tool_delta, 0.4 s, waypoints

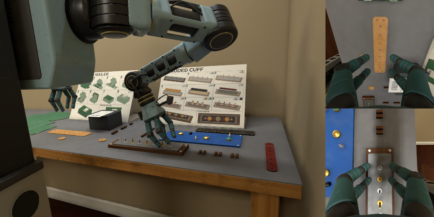R -6 253 712, 39 91 -17, -40 0 -92, 39, tips 19 -27 131, 19 28 131, -19 27 131, -19 -27 131. L -463 168 987, 1 100 0, 40 0 92, 43, tips 19 29 131, 19 -29 131, -19 -29 131, -19 30 131. Base. Camera 293, -1 20 98, 100 6 0

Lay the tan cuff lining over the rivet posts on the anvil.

R517493484500499498501t500500500i500500500m500500500r500499500 L500500500500500500501t500500500i500499500m500499500r500501500
